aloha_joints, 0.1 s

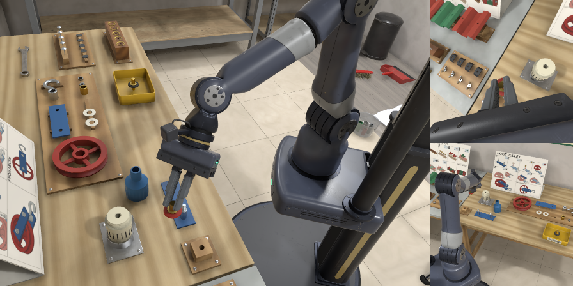R joints -41 23 92 37 38 120, 398 402 971, 14 61 -78, 97 -23 -1, 12. Torso joints 412. Base. Camera 292 831 1543, 7 -74 -67, -98 -19 10
[-0.711, 0.397, 1.608, 0.646, 0.670, 2.094, 0.11, 0.412, 0.000, 0.000, 0.000]

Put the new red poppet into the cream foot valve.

[-0.661, 0.476, 1.494, 0.607, 0.678, 2.153, 0.00, 0.412, 0.000, 0.000, 0.000]
